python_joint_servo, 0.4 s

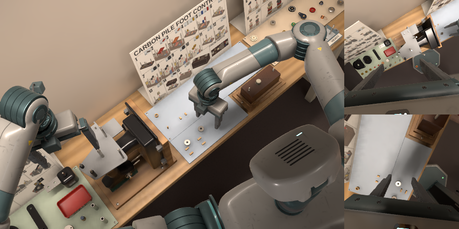R joints 85 14 -92 113 -96 90 -24, 472 24 49, 0 -1 -100, -84 -54 0, 72. L joints 163 73 -123 116 -54 116 -135, 361 451 400, 0 0 -100, 0 -100 0, 128. Torso joints 609. Base. Camera -54 238 1260, 44 -7 -90, -33 -94 -9
right.servo_j([1.480, 0.250, -1.599, 1.980, -1.673, 1.563, -0.414])
right.gripper.move(0.072)
left.servo_j([2.854, 1.269, -2.141, 2.021, -0.950, 2.017, -2.350])
left.gripper.move(0.128)
torso.move(0.609)
base.move(0.000, 0.000, 0.000)

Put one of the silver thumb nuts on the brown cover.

right.servo_j([1.461, 0.174, -1.611, 1.946, -1.697, 1.553, -0.405])
left.servo_j([2.853, 1.268, -2.141, 2.022, -0.949, 2.015, -2.349])
